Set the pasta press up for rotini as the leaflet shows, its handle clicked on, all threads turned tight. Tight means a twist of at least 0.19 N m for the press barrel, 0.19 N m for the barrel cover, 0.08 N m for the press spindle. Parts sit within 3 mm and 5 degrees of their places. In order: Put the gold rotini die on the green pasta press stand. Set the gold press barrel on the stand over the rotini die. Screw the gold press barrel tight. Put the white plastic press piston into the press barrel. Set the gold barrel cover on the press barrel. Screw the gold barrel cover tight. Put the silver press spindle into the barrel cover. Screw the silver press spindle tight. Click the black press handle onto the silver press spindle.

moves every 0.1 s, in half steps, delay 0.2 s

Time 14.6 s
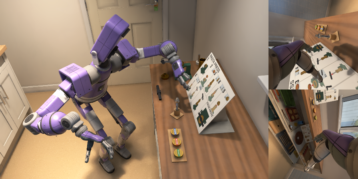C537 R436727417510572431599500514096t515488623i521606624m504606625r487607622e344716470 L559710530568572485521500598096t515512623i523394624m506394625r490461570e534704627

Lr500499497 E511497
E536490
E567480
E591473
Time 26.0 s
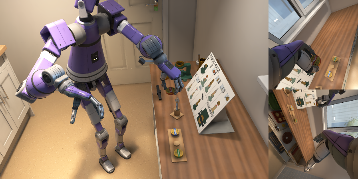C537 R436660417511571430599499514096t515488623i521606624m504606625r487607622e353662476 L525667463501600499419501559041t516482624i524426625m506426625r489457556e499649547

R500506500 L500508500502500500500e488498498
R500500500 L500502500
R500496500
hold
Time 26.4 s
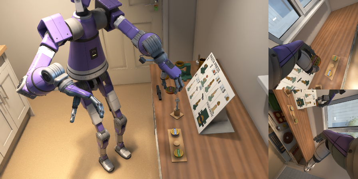C537 R436660416510572431599500514096t515488623i521606624m504606625r487607622e354661477 L525669463500600500419500559041t515482624i524426625m506426625r489457556e495647548

R500494500500500500500 L500492500
hold
B500504504
B500510510
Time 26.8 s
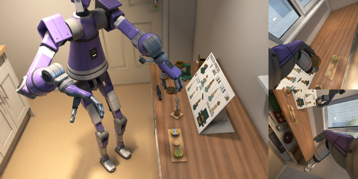C537 R436660416509572431599500514096t515488623i521606624m504606625r487607622e355661477 L525668463500600500419500559041t515482624i524426625m506426625r489457556e495647548

B500517516
Lt502482497 B500523522
R503496505 B500528527
B500531531
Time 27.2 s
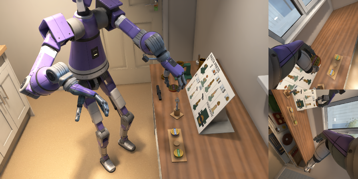C537 R445660421512572432598500517096t515488623i521606624m504606625r487607622e364661479 L533668471500600500417500556041t515482624i524426625m506426625r489457556e502647556

B500533532
B499533532
B499531530
B500528528
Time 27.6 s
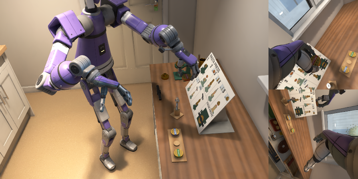C537 R474660437519572433596500528096t515488623i521606624m504606625r487607622e384661485 L555668495500600500412500547041t516482625i524426625m506426625r489457556e513647575

B500522522
B500517517
B500510511
hold
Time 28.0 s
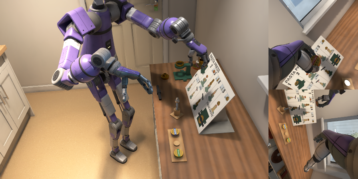C537 R490660448523572435594500534096t515488623i521606624m504606625r487607622e399661490 L568668512500600500409500541041t516482625i524426625m506426625r489457556e521647589

hold
hold
hold
hold
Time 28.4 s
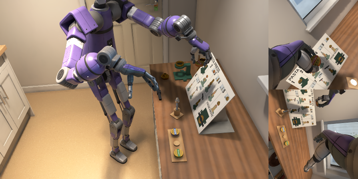C537 R492660449524572435594500535096t515488623i521606624m504606625r487607622e400661490 L569668514500600500408500540041t516482625i524426625m506426625r489457556e521647590

hold
hold
L499500502
R500500500 L498508518
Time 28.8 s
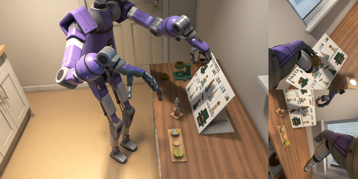C537 R492660450524572435594500535096t515488623i521606624m504606625r487607622e400661490 L569668515500600500408500540041t516482625i524426625m506426625r489457556e521647590

L496518539
L492528561
L492536580e523560577
L490542590e533548600
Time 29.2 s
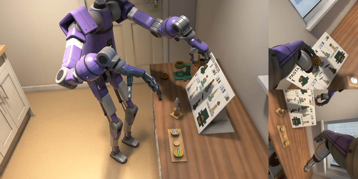C537 R492660449524572435594500535096t515488623i521606624m504606625r487607622e400661491 L569671520500600500408501540041t516482625i524426625m506426625r489457556e524655597

L489542592e531536605
L489544592e515540599
L488544589e502542592
L488542591
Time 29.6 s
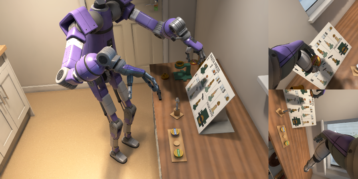C537 R492660450525572435594500535096t515488623i521606624m504606625r487607622e400661491 L566680540501600500408501540041t516482625i524426625m506426625r489457556e529665619

L489542592501500503500
L490542590
L491542588
L489544592
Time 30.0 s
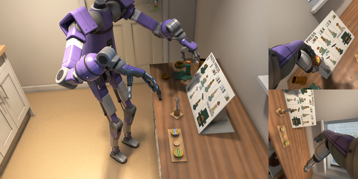C537 R492660450525572435594500535096t515488623i521606624m504606625r487607622e400661491 L564690560500600499408500540041t516482625i524426625m506426625r489457556e527673640

L490542590499500502500t503482496
L491542588e465506596
L490542590e461498594
L489544592
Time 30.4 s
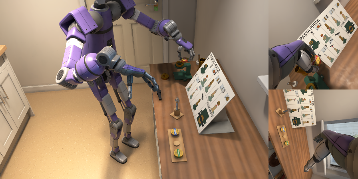C537 R492660450525572435594500535096t515488623i521606624m504606625r487607622e400661491 L562699580500600499408500540041t516482624i524426625m506426625r489457556e520676662

L490544590
L491544578
L493546566t500482496m500507498
L496542535
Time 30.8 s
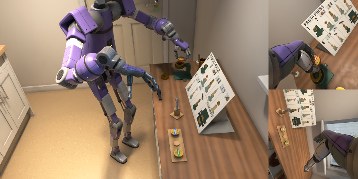C537 R492660450525572435594500535096t515488623i521606624m504606625r487607622e400661491 L559710602499600499408500540041t517481624i524425625m506426625r489457556e511671683

L500534511
L500520500
L500508500
hold
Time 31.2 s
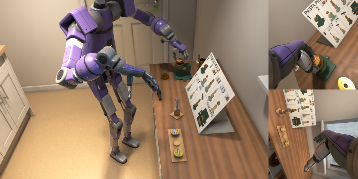C537 R492660449524572435594500535096t515488623i521606624m504606625r487607622e400661491 L559718606499600499408500540041t516481624i524425625m506426625r489457556e508670687

hold
hold
L500504500
L501510503
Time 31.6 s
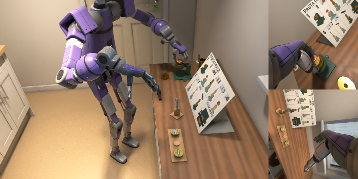C537 R492660450524572435594500535096t515488623i521606624m504606625r487607622e400661491 L558718606499600499408500540041t516481624i524425625m506426625r489457556e508671687

L501510503
L502506501
L500504500
hold
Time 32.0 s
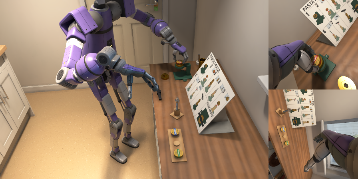C537 R492660450524572435594500535096t515488623i521606624m504606625r487607622e400661491 L559720607499600499408500540041t516482624i524426625m506426625r489457556e507671687

hold
Lt500491498i499504499m500504499
L500502500499498502500t500501500i500501500m500501500
L500502500499496502500i500499500m500499500
Lt500501500i500498500m500498500
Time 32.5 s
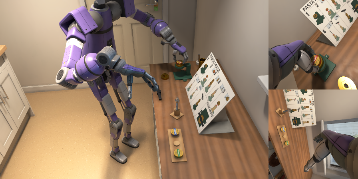C537 R492660450524572435594500535096t515488623i521606624m504606625r487607622e400661491 L559720607499600499408500539042t516482624i524425625m506426625r489457556e507671687

L500502500502498501500t500501500i500498500m500497500
L500498500t500502500i500497500m500497500
L500480500500498500500t500508500i500492500m500490501r500501504
L504460501t499509500i500491500m500487501r500501505
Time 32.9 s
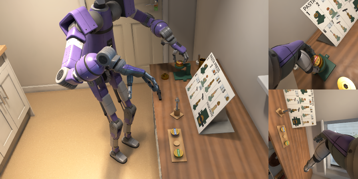C537 R492660450524572435594500535096t515488623i521606624m504606625r487607622e400661491 L559720607499600500407499538046t516484624i524422625m506423624r489457556e507672686

L518450502500494500500m500492500r501501505
L537452503500488500500r501501505
L568470506500480500500m500501500r500501505
L595494509500474500500r500501504
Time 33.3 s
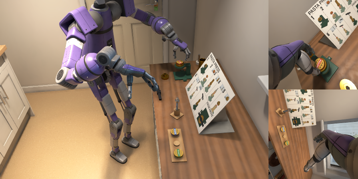C537 R492660450524572435594500535096t515488623i521606624m504606625r487607622e400661491 L565709607499600499405500531065t515493624i524413625m506413625r490459563e511669685

L605506509501470498500
L609506510503470499500
L607506510503470499500
L597508508501472498500
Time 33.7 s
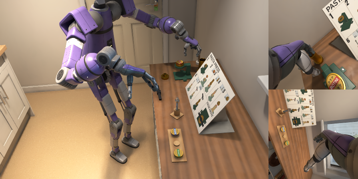C537 R492660450524572435594500535096t515488623i521606624m504606625r487607622e400661491 L585710609499600500401499512065t515493624i524413625m506413625r490460566e517672674

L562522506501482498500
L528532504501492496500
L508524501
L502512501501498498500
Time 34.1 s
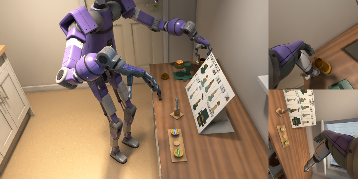C537 R492660449524572435594500535096t515488623i521606624m504606625r487607622e400661490 L599714611499600500400499498065t515493624i524413625m506413625r490460566e522674664

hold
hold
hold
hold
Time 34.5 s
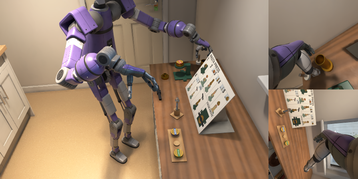C537 R492660450524572435594500535096t515488623i521606624m504606625r487607622e400661491 L600716611500600500400500497065t515493624i524413625m506413625r490460566e521674663

L501500498
L505500491
L510500485
L511500483498500499500
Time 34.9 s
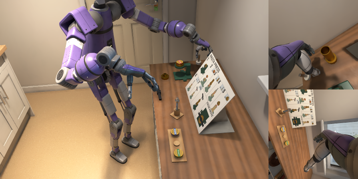C537 R492660450524572435594500535096t515488623i521606624m504606625r487607622e400661491 L600716610500600500400500497065t515493624i524413625m506413625r490460566e522674662

L509502486
L505500491
hold
L501500498
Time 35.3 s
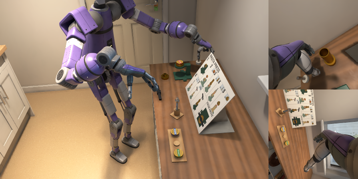C537 R492660450524572435594500535096t515488623i521606624m504606625r487607622e400661491 L602716607500600500400500497065t515493624i524413625m506413625r490460566e523674659

hold
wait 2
L507500488
L516500474
L524500464500502500500
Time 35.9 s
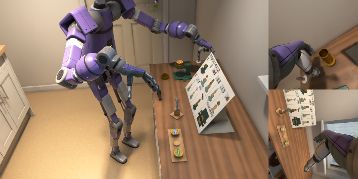C537 R492660450524572435594500535096t515488623i521606624m504606625r487607622e400661491 L602716606500600500400500497065t515493624i524413625m506413625r490460566e523674657

L526500458
L521500465
L518500475
L509500486
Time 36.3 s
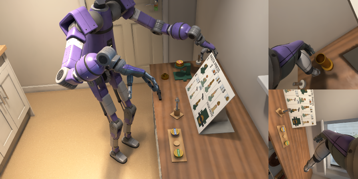C537 R492660449524572435594500535096t515488623i521606624m504606625r487607622e400661490 L608716598500600500400500498065t515493624i524413625m506413625r490460566e527673648

L505500493
L501500498
hold
hold
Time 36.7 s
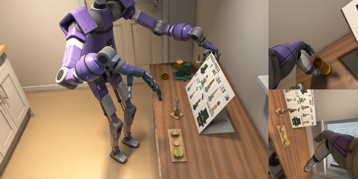C537 R492660450524572435594500535096t515488623i521606624m504606625r487607622e400661491 L609716596500600500400500498065t515493624i524413625m506413625r490460566e527672645

hold
L500514500502500501500
L500528500502498501500
L500534500e499502497
L500532500
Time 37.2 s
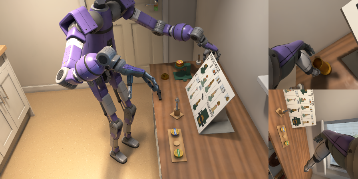C537 R492660450524572435594500535096t515488623i521606624m504606625r487607622e400661491 L609718596500600500400500498065t515493624i524413625m506413625r490460566e527673644

L501528503
L500528500
L500516500
hold
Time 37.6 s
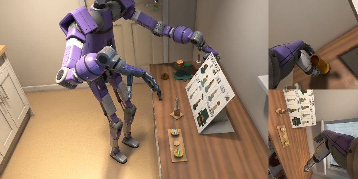C537 R492660450524572435594500535096t515488623i521606624m504606625r487607622e400661491 L609726596500600500400500497065t515493624i524413625m506413625r490460566e526674643

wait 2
Lt500497500i499503500m500503500
Lt500495500i499505500m500505500
Lt500495500i500505500m500505500
Lt500495500i500505500m500505500
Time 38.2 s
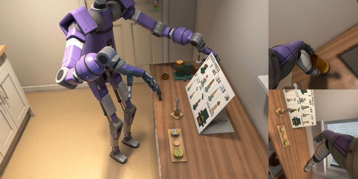C537 R492660450524572435594500535096t515488623i521606624m504606625r487607622e400661491 L609726596500600500400500497062t515492624i524415625m506415625r490460566e526674643

Lt500496500i500505500m500505500
Lt500496500i500505500m500505500
Lt500496500i500505500m500505500
Lt500496500i500505500m500505500
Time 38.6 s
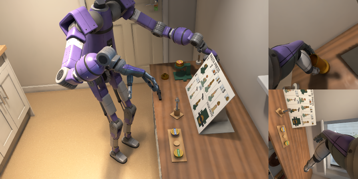C537 R492660450524572435594500535096t515488623i521606624m504606625r487607622e400661491 L609726596500600500400500497050t515486624i524421625m506422625r490460566e526674643

Lt500496500i500501500m500505500
Lt500495499i500503499m500503499
Lt501483497i499508498m500507497r500500498
Lt502472493i499514497m500513495r500500497
Lt502469492i498515497m499514495
Lt503469492i498517497m499515496r500500497
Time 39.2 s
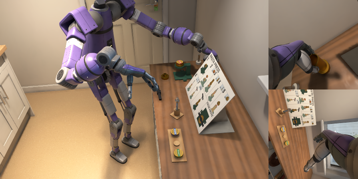C537 R492660450524572435594500535096t515488623i521606624m504606625r487607622e400661491 L609726596500600500400500497042t515482624i524425625m506426625r490460564e526674643

Lr500500497
Lm500515495
Lt503469491m500515495r500499497
L498496499
